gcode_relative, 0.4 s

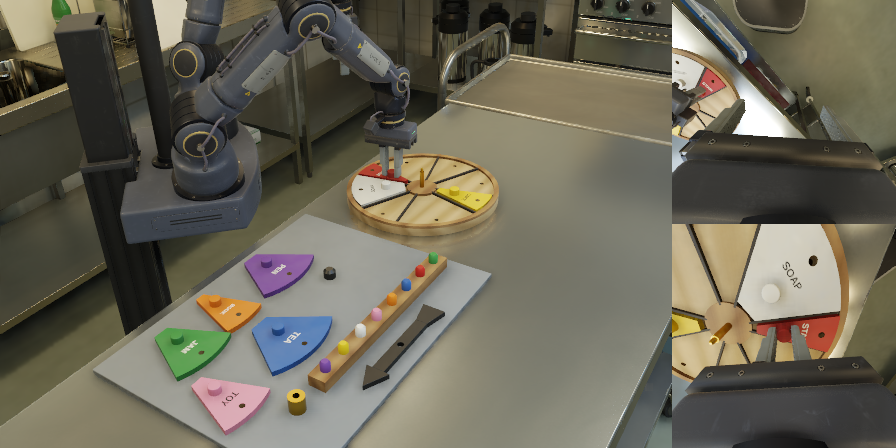R 480 -139 891, 0 0 -100, -79 61 0, 20. L 413 114 1078, 0 0 -100, 0 100 0, 110. Base. Camera 147 -1597 1666, 11 85 -52, 98 -17 -6

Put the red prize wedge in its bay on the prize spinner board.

T1 G91 G1 X0.2 Y-0.3 Z-0.7 A0.0 B0.0 C0.0 S36.2
